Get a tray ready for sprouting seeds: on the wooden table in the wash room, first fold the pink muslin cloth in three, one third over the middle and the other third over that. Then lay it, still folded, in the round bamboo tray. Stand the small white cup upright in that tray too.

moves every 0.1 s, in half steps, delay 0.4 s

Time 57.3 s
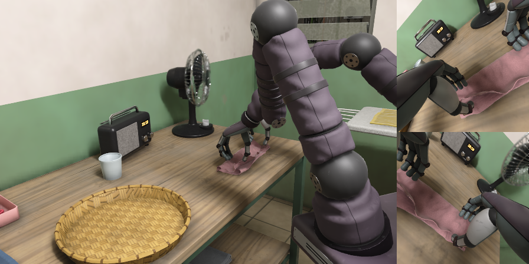C519 R559618564500600500410500544049t515511640i521574640m504575640r487573636l472576621e612524478 L535619527500600500585500447036t515486640i521435641m504434641r487434636l472432621e545503440

R505492504500464500500t500500499i500499500m500499500 L491500500t500497500i500501500m500501500
R505492504500464500500t500499500i500501501m500500501 L491500500t500498500i500501500m500501500
R503492505500464500500t500498500 L491500500t500493499i500503499m500502500
R503494505500464500500i500501500e503526535 L491502500t500499500i500500499m500501500
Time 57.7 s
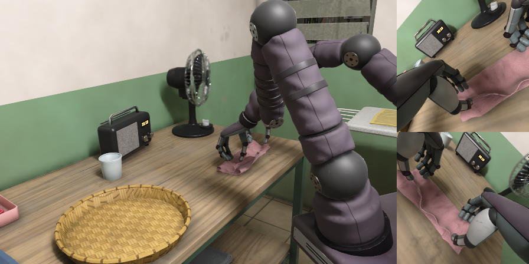C519 R560617565500600500403500523043t515513640i521570640m504571640r487571636l472574621e616525485 L533619527500600500585500447021t515477640i521442641m504441641r487441636l472439621e545504440

R503494505500464500500 L491502500t500499500i500498500m500499500
R505492504500464500500 L493500499m500499500
R505492504498464501500 L494500501
R505492504498464501500 L494500501
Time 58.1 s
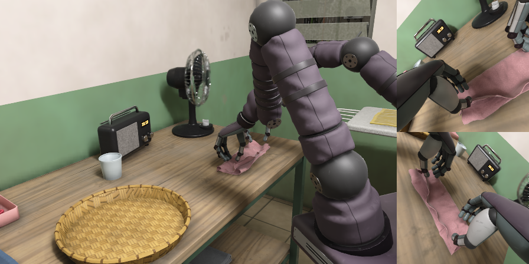C519 R560616566500600500400500502042t515513639i521570641m504570641r487571636l472574621e618528491 L531620528500600500585500447015t515474639i521445640m504443640r487441636l472439621e544504440

R503494505498464501500 L492500502
R503494505500464500500 L494506501
R503492505501464502500 L496520500
R505492504500462500500 L499534498
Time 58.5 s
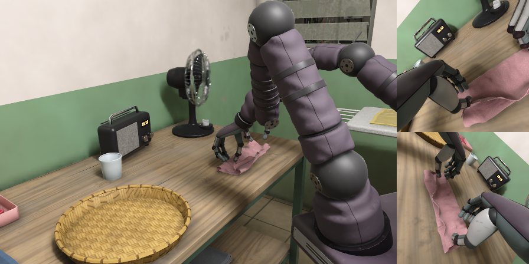C519 R560615567500600500402500480042t515513639i521570641m504570641r487571636l472574621e619532496 L529620528500600500585500447017t515474639i521442641m504442640r487441636l472439621e544504440

R505492504500464500500 L501540497
R503494505500464500500 L505534497t500505500i500495500m500495500r500495500l500495500
R502494504500464500500 L509520495
R504494503500468500500 L512506493501500502500t500510500i500491500m500490500r500491500l500490500
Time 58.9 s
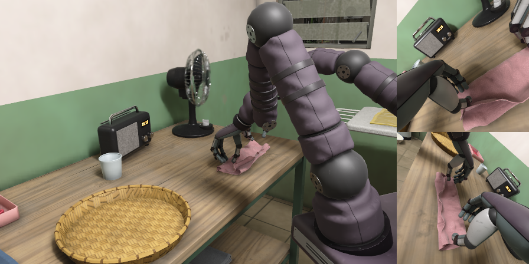C519 R560614568500600500409500460042t515513639i521571641m504570641r487571636l472574621e619538502 L528622528500600500585500447017t515474639i521442641m504442640r487441636l472439621e543505442

R504494503500474500500 L515504490t500512501i500491500m500490501l500493500
R504496503500482500500 L517504489t500518501i500486500m500485501r500490500l500490500
L518504488t500519501i500488500m500487501
L518504488t500522500i500487500m500486500r500491500l500492500
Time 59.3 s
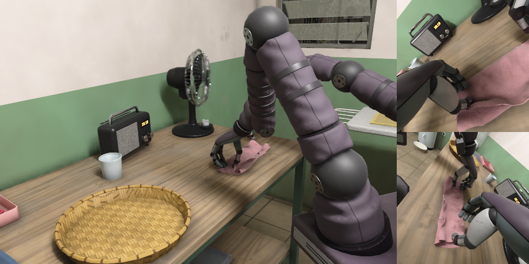C519 R560613569500600500420500441042t515513639i521571641m504570641r487571636l472574621e619546507 L528627528500600500585500447021t515475639i521438640m504439640r487437636l472434621e542507445

L518506488t500520500i500495501r500493500l500494500
L516506487t501521499i500494501m500493500r500490500l500490500
L516504487t501516498i500497500m500498500
L515494490
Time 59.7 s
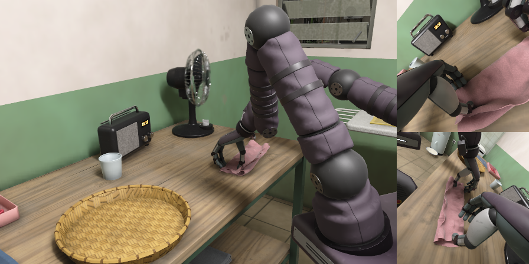C519 R561613569500600500426500433042t515513639i521571641m504570641r487571636l472574621e619553511 L531627527499600501585501447051t515489639i521423640m504423641r487426636l472423621e543506445

L510478492t500502500
L507460496t500496501
L504448498t500489502
L504454498t500489501
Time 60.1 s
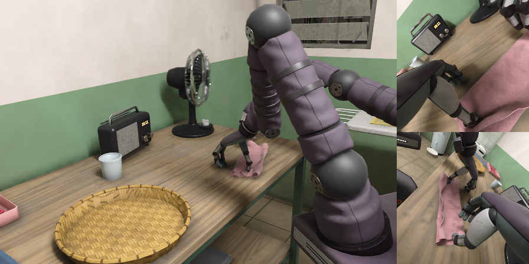C519 R561613569500600500426500433042t515513639i521570641m504570641r487571636l472574621e619553511 L533627525499600500585501447082t515512638i521415641m504415640r487415636l472413621e543506444

L502470499
hold
hold
hold
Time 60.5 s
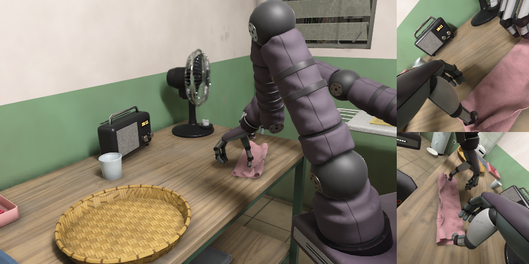C519 R561613569500600500426500433042t515513639i521570641m504570641r487571636l472574621e619553511 L534621525499600501585501447075t515506639i521416640m504415640r487415636l472412621e544504440

R503498496500498500500 L504498495500506500500t499495500i500506500m500506500r500506500l500506500
R503498496500496500500 L506498494500514500500t500489500i500512500m500512500r500512500l500512500
R504500498500494500500 L509496491500526500500i500512500m500512500r500512500l500512500
R504502498500492500500 L512496489500534500500t500492500i500505500m500505500r500505500l500505500
R504504498500490500500 L513496486500540500500t500502501r500503500l500503500
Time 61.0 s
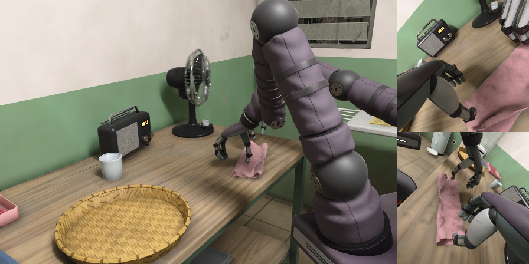C519 R561613569500600500426500433042t515513639i521571641m504570641r487571636l472574621e619553511 L534619525499600500585501447070t515501639i521416640m504415640r487415636l472412621e545503438

R503506496500490500500 L515496485500544500500t500501501i500502500m500501500
R501506497500490500500 L515494485500546500500t500501500m500503500
R501504497501490502500 L517494486500546500500t500495499
R501504497500488500500 L517494486500546500500i500501500m500501500
